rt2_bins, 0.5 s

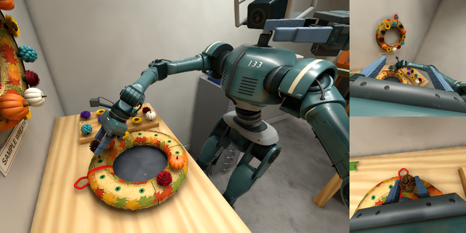R 680 -30 96, 66 11 -74, 16 -99 0, 37. L 309 218 470, 71 -70 -7, -70 -71 12, 110. Base. Camera 649 443 473, -42 -75 -51, -89 46 5

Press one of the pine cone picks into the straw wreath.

0 128 128 103 128 128 128 191 128 128 128 128 128 128 0 128 128 128
